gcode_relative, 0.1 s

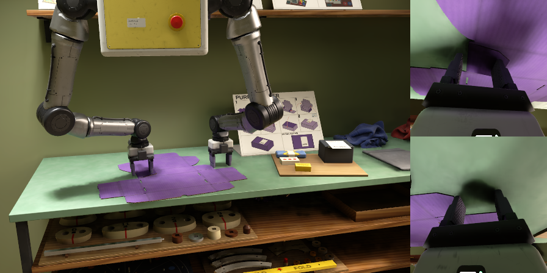R 373 -214 12, 0 0 -100, 29 -96 0, 60. L 273 106 22, 1 -2 -100, 30 -95 2, 59. Base. Camera -1208 -107 534, 97 -3 -25, -3 -100 -1

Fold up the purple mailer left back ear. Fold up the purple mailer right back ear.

T1 G91 G1 X-1.6 Y1.9 Z0.0
T2 G91 G1 X0.1 Y-0.2 Z1.2 A0.0 B0.0 C0.0 S60.0
